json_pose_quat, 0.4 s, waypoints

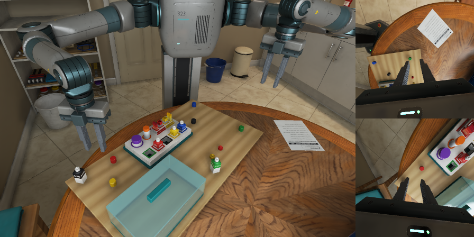R 609 -416 885, -1 1 -100, 27 96 0, 40. L 481 224 1010, 0 0 -100, 77 64 0, 36. Camera 1129 -252 1382, -78 15 -61, 17 99 3
{"right": {"position": [0.609, -0.416, 0.885], "rotation": [0.003, -0.138, -0.990, -0.002], "gripper": 0.040}, "left": {"position": [0.481, 0.224, 1.010], "rotation": [0.001, -0.424, -0.906, 0.000], "gripper": 0.036}}

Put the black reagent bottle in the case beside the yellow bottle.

{"right": {"position": [0.648, -0.479, 0.861], "rotation": [0.002, -0.177, -0.984, 0.001]}, "left": {"rotation": [0.001, -0.424, -0.906, 0.001]}}
